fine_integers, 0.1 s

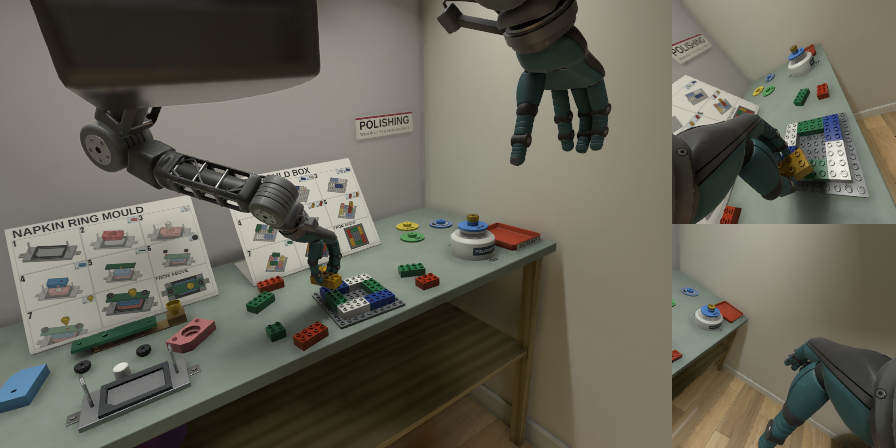R 389 -113 354, 0 0 -100, 100 0 0, 96, tips 15 -12 123, 21 106 124, 4 106 125, -13 107 122. L 238 261 82, 0 0 -100, -90 -43 0, 27, tips 15 -25 124, 23 -67 125, 6 -67 125, -10 -43 56. Base. Camera -63 -375 430, 45 84 -32, 86 -50 -9
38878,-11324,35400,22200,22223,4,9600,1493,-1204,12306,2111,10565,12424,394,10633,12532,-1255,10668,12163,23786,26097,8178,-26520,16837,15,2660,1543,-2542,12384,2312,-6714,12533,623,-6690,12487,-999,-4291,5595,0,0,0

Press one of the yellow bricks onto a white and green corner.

38868,-11317,35387,22203,22226,3,9600,1492,-1201,12307,2112,10562,12425,393,10631,12533,-1256,10666,12164,24185,24520,8078,-25034,18975,15,1162,1624,-4088,12015,2227,-5890,12335,591,-5858,12209,-997,-4295,5587,6,0,-2
